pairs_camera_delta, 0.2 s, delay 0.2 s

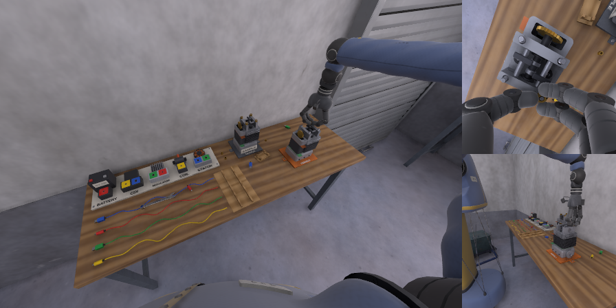R 437 -165 941, 1 68 74, -74 -49 46, 0, tips 0 -12 158, 15 8 160, -15 7 159. Base. Head -4 47. Camera 794, -1 -67 -74

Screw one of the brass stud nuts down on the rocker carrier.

position x=-5 y=+1 z=-1 rotation rx=+0.3 ry=+30.7 rz=+33.1 thumb thumb_x=+0 thumb_y=+4 thumb_z=-3 index index_x=+0 index_y=-2 index_z=-1 middle middle_x=+0 middle_y=-1 middle_z=+0 | base forward=+0 left=+0 turn_left=+0.0 | head pan=+0.2 tilt=+0.0
